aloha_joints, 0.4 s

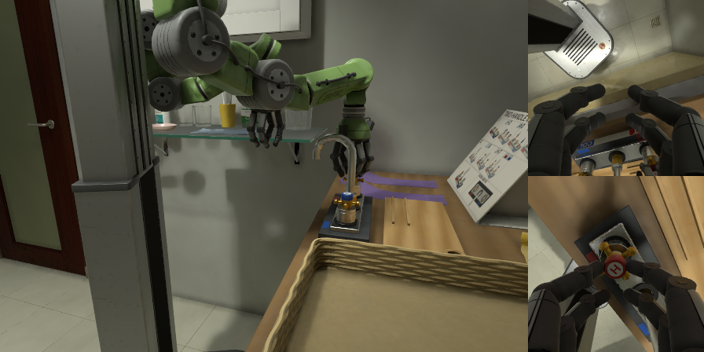R joints -34 1 54 45 137 124 -134, 469 70 117, 0 0 -100, 58 -81 0, 23, tips 18 -20 147, 18 19 148, -18 16 147, -18 -15 147. L joints -10 -60 56 122 73 -163 -52, 244 171 191, 0 0 -100, 70 71 0, 24, tips 18 20 147, 18 -20 147, -18 -20 147, -18 20 147. Torso joints 840. Base. Camera 155 -793 345, 8 96 -26, 100 -9 -1
[-0.171, -1.047, 0.976, 2.127, 1.280, -2.846, -0.901, 0.19, 0.018, 0.020, 0.147, 0.018, -0.020, 0.147, -0.018, -0.020, 0.147, -0.018, 0.020, 0.147, -0.601, 0.025, 0.934, 0.785, 2.391, 2.162, -2.341, 0.18, 0.018, -0.020, 0.147, 0.018, 0.019, 0.148, -0.018, 0.016, 0.147, -0.018, -0.015, 0.147, 0.840, 0.000, 0.000, 0.000]

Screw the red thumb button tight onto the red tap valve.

[-0.171, -1.047, 0.976, 2.127, 1.280, -2.846, -0.901, 0.19, 0.018, 0.020, 0.147, 0.018, -0.020, 0.147, -0.018, -0.020, 0.147, -0.018, 0.020, 0.147, -0.633, 0.098, 0.792, 0.885, 2.355, 2.215, -1.445, 0.04, 0.018, -0.006, 0.142, 0.018, 0.000, 0.140, -0.018, 0.001, 0.140, -0.018, -0.001, 0.140, 0.840, 0.000, 0.000, 0.000]
